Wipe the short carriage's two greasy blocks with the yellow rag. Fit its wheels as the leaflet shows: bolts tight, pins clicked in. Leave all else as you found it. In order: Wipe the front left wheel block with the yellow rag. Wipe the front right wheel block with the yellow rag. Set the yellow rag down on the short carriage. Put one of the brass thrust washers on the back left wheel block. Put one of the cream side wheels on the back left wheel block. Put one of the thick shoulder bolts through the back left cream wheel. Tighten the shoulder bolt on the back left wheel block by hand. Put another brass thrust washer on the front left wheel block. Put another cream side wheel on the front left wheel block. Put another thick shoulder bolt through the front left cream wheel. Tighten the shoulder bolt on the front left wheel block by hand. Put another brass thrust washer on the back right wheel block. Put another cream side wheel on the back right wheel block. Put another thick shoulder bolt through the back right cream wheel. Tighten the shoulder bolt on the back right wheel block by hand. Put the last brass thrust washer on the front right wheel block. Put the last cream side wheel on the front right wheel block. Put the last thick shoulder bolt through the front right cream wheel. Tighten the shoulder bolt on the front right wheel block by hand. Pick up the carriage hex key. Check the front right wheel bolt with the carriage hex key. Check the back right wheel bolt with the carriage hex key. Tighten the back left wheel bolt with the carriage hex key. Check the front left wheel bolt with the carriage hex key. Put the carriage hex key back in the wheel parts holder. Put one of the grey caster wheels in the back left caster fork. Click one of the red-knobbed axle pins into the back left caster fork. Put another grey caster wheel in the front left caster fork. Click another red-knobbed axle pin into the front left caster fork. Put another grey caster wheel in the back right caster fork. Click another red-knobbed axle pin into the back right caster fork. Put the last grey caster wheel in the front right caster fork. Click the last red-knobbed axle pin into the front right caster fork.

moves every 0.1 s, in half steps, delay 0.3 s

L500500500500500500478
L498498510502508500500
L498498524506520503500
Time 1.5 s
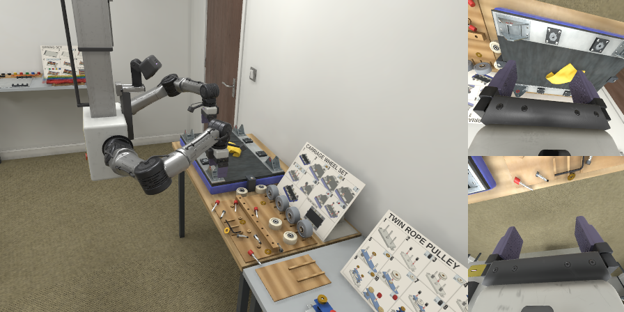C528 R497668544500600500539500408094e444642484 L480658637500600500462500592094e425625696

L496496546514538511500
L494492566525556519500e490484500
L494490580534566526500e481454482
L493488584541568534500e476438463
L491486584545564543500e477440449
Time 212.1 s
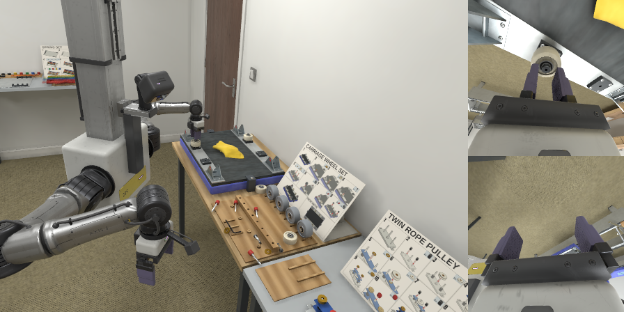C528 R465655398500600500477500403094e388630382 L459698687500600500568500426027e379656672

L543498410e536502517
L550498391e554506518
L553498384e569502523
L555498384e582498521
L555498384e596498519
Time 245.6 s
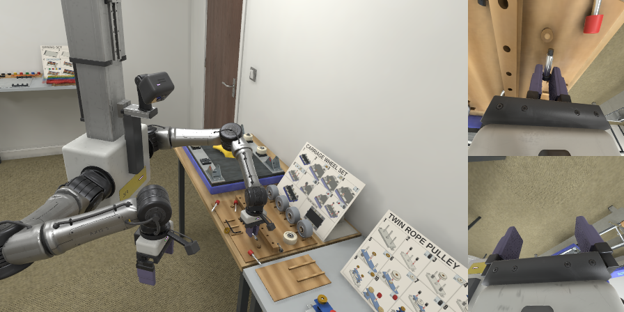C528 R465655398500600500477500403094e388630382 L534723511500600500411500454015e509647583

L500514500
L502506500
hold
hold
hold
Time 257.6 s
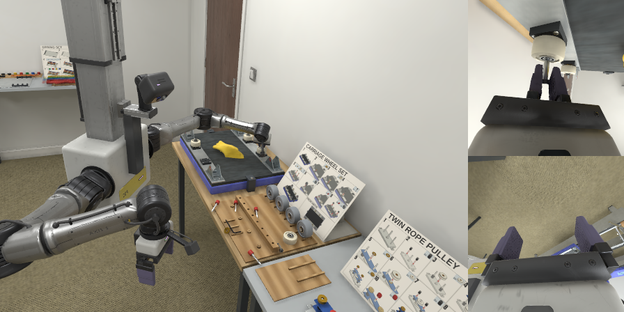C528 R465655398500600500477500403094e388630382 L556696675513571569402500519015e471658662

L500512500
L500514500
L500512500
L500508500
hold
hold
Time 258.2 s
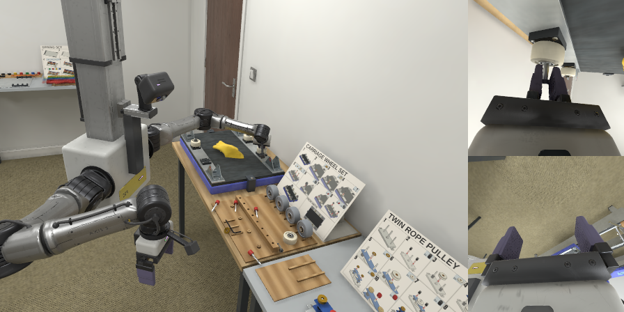C528 R465655398500600500477500403094e388630382 L556699675513571569402500519015e471659662

hold
L500500500500500500512
hold
hold
hold
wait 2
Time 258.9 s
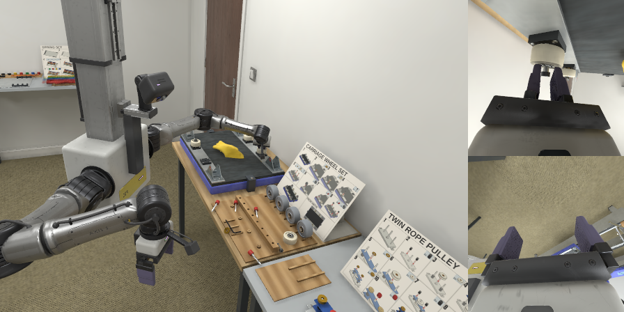C528 R465655398500600500477500403094e388630382 L556699675513571569402500519020e471659662

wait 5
L502498500
L502492500
L500484500496496497500
L500480500489486492500
L500480502478474484500
L502484502468460476500
L499492504459448470500
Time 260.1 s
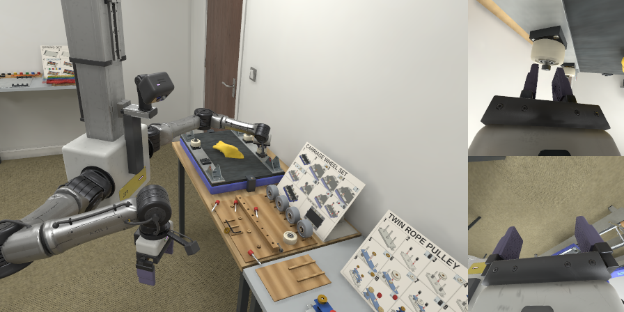C528 R465655398500600500477500403094e388630382 L557698675513572568402501518027e471659662

L500498502455438470500e504494499
L500500502454434473500
L502500502455432478500
L502502502456430484500
L500498502457430490500
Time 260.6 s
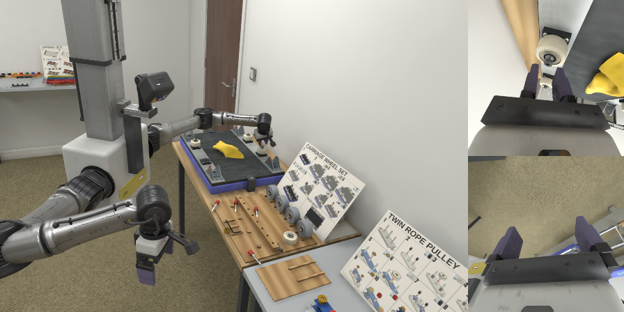C528 R465655398500600500477500403094e388630382 L556695676508588547406522474027e472657661

L500498500460432495500
L502498500470444499500
L502500500480460500500
L500500500488476500500
hold
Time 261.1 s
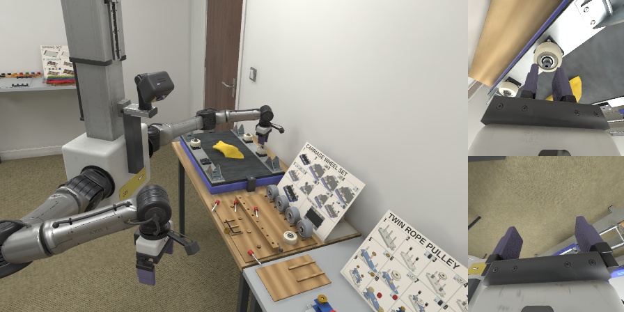C528 R465655398500600500477500403094e388630382 L557694676501600508451507413027e476657658

hold
L500510502500502500497
L500520502
L500528502500500500500
Re500500502 L500530500e500504500
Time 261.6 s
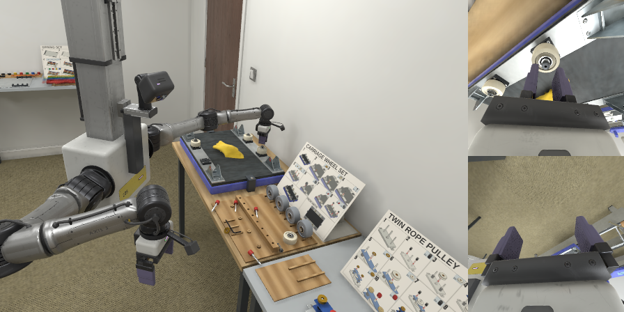C528 R465655398500600500477500403094e388630382 L557694676500600500464500407027e478658656

L500524500
L500514502
hold
L500502500
hold
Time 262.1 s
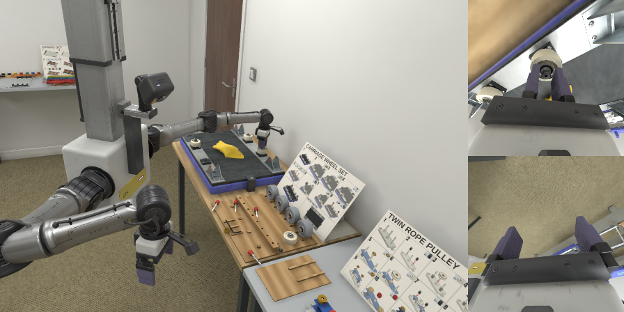C528 R465655398500600500477500403094e388630382 L557701677500600500464500407024e478659656

hold
L500500500500500500476
hold
hold
hold
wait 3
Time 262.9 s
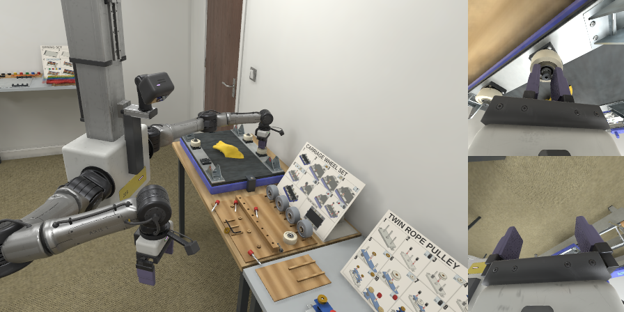C528 R465655398500600500477500403094e388630382 L557702677500600500464500407022e478660656

hold
L502502500500520500500
L502502500500554500500
L502502500500586500500
L502502500500608500500
L502502500500618500500
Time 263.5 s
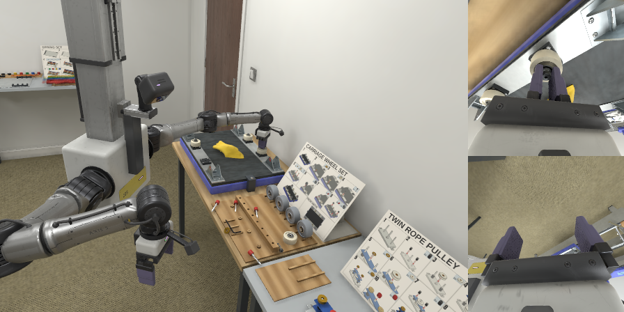C528 R465655398500600500477500403094e388630382 L557702677500600500454500411014e478660656

L500502500500620500500e502494502
L500502500500620500500
L500502500500620500500
L500502500500620500500
L500502500500620500500
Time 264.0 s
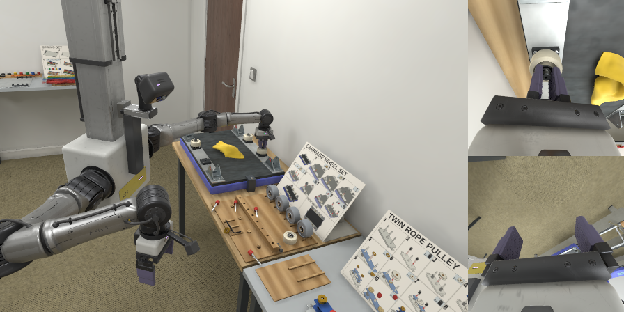C528 R465655398500600500477500403094e388630382 L557702677500600500400500493014e478659656

L500502500500620500500
L500502500500620500500e502496500
Re502506498 L500502500500620500500
L498502502500620500500
L498502502500620500500
